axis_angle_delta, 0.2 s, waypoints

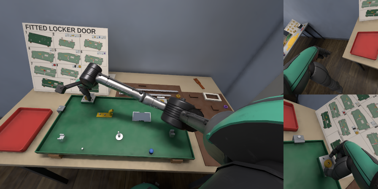R 599 -20 70, 7 2 -100, 97 25 7, 21, tips 14 22 124, 15 73 125, 6 44 73, -10 41 65, -22 40 59. L 399 399 260, 1 -1 -100, -94 -34 -1, 96, tips 15 12 123, 21 -106 124, 4 -106 125, -13 -107 122, -28 -104 102. Base. Head -30 40. Camera 118 -42 497, 60 -38 -70, -49 -87 5

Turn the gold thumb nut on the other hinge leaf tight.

right position: 0.5 0.4 0.2; rotation: 0.18 -0.98 0.00 3.9; gripper: 2.1; thumb: 0.0 0.0 0.0; index: 0.0 0.0 0.0; middle: 0.0 0.0 0.1; ring: 0.0 0.0 0.0; little: 0.0 0.0 0.0
left position: 0.0 0.0 0.0
base: 0.0 0.0 0.0
head: 0.1 -0.1
